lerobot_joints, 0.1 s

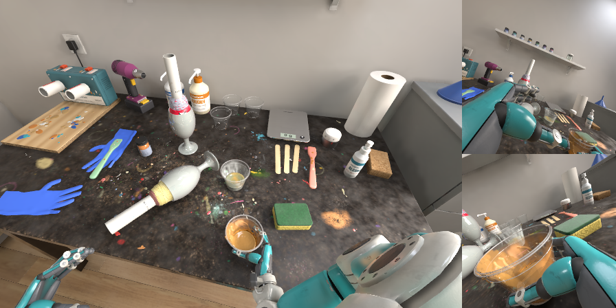R joints 8 39 -82 88 116 95 31, 246 -184 799, 96 18 -21, 19 -98 6, 62, tips 10 -10 80, 14 63 83, 2 60 83, -9 59 80, -18 54 72. L joints 26 55 -58 86 3 57 116, 290 99 940, -28 -96 -5, -89 28 -36, 63, tips 10 8 81, 14 -69 82, 3 -70 83, -8 -70 80, -19 -69 68. Torso joints 392. Head -33 45. Camera 103 -44 1286, 59 -39 -70, -55 -84 0
{"right_j1.pos": 8.0, "right_j2.pos": 38.8, "right_j3.pos": -82.2, "right_j4.pos": 88.2, "right_j5.pos": 116.0, "right_j6.pos": 95.4, "right_j7.pos": 31.1, "right_grip.pos": 98, "right_thumb_x.pos": 10.1, "right_thumb_y.pos": -10.2, "right_thumb_z.pos": 80.4, "right_index_x.pos": 13.6, "right_index_y.pos": 63.3, "right_index_z.pos": 82.9, "right_middle_x.pos": 2.0, "right_middle_y.pos": 60.0, "right_middle_z.pos": 83.5, "right_ring_x.pos": -8.5, "right_ring_y.pos": 58.8, "right_ring_z.pos": 80.2, "right_little_x.pos": -18.0, "right_little_y.pos": 54.3, "right_little_z.pos": 72.2, "left_j1.pos": 25.8, "left_j2.pos": 55.3, "left_j3.pos": -57.6, "left_j4.pos": 85.6, "left_j5.pos": 2.6, "left_j6.pos": 57.2, "left_j7.pos": 116.5, "left_grip.pos": 100, "left_thumb_x.pos": 9.9, "left_thumb_y.pos": 7.6, "left_thumb_z.pos": 81.4, "left_index_x.pos": 13.9, "left_index_y.pos": -69.4, "left_index_z.pos": 82.1, "left_middle_x.pos": 2.6, "left_middle_y.pos": -69.7, "left_middle_z.pos": 82.7, "left_ring_x.pos": -8.3, "left_ring_y.pos": -70.2, "left_ring_z.pos": 80.2, "left_little_x.pos": -18.6, "left_little_y.pos": -68.6, "left_little_z.pos": 67.6, "t1.pos": 392.2, "pan.pos": -33.3, "tilt.pos": 44.7}

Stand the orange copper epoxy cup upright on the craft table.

{"right_j1.pos": 7.9, "right_j2.pos": 37.8, "right_j3.pos": -82.1, "right_j4.pos": 86.1, "right_j5.pos": 115.9, "right_j6.pos": 94.8, "right_j7.pos": 32.0, "right_grip.pos": 74, "right_thumb_x.pos": 9.7, "right_thumb_y.pos": 5.8, "right_thumb_z.pos": 83.9, "right_index_x.pos": 13.7, "right_index_y.pos": 55.9, "right_index_z.pos": 83.8, "right_middle_x.pos": 2.5, "right_middle_y.pos": 49.6, "right_middle_z.pos": 82.3, "right_ring_x.pos": -8.4, "right_ring_y.pos": 57.1, "right_ring_z.pos": 80.2, "right_little_x.pos": -18.0, "right_little_y.pos": 54.2, "right_little_z.pos": 72.2, "left_j1.pos": 25.8, "left_j2.pos": 55.3, "left_j3.pos": -57.6, "left_j4.pos": 85.5, "left_j5.pos": 2.6, "left_j6.pos": 57.3, "left_j7.pos": 116.5, "left_grip.pos": 100, "left_thumb_x.pos": 9.9, "left_thumb_y.pos": 7.6, "left_thumb_z.pos": 81.4, "left_index_x.pos": 13.9, "left_index_y.pos": -69.4, "left_index_z.pos": 82.1, "left_middle_x.pos": 2.6, "left_middle_y.pos": -69.7, "left_middle_z.pos": 82.7, "left_ring_x.pos": -8.3, "left_ring_y.pos": -70.2, "left_ring_z.pos": 80.2, "left_little_x.pos": -18.6, "left_little_y.pos": -68.6, "left_little_z.pos": 67.6, "t1.pos": 392.2, "pan.pos": -33.3, "tilt.pos": 44.7}
